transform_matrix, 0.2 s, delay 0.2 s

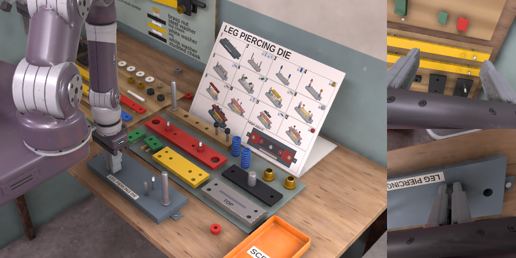R 263 -58 30, 0 -1 -100, 1 100 -1, 9. L 398 504 162, 0 0 -100, 0 100 0, 94. Base. Camera -303 -929 934, 56 56 -61, 71 -71 0
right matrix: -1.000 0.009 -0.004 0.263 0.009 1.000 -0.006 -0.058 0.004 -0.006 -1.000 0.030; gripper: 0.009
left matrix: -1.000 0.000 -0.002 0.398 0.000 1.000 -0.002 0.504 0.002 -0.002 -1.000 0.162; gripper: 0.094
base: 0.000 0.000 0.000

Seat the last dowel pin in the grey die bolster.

right matrix: -1.000 0.009 -0.005 0.263 0.009 1.000 -0.006 -0.058 0.005 -0.006 -1.000 0.028; gripper: 0.024
left matrix: -1.000 0.000 -0.001 0.398 0.000 1.000 -0.001 0.504 0.001 -0.001 -1.000 0.163
